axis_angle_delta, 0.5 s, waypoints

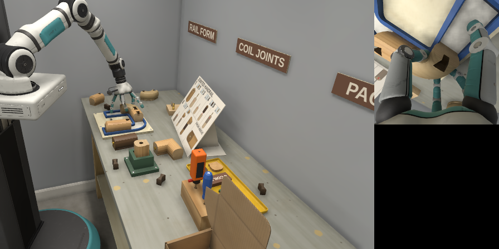R 391 496 832, 24 -13 -96, 3 99 -12, 50, tips 0 -36 146, 90 -29 145, 19 26 146, -18 26 146, -90 -30 145. Base. Camera 639 -1047 1520, 6 89 -45, 100 -3 7

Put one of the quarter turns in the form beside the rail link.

position: 0.0 0.0 -0.1; rotation: -0.91 -0.23 0.33 0.1; gripper: 5.4; thumb: 0.0 -0.2 0.0; index: 0.0 0.0 0.0; middle: 0.2 0.2 0.0; ring: -0.2 0.2 0.0; little: 0.0 0.0 0.0
base: 0.0 0.0 0.0
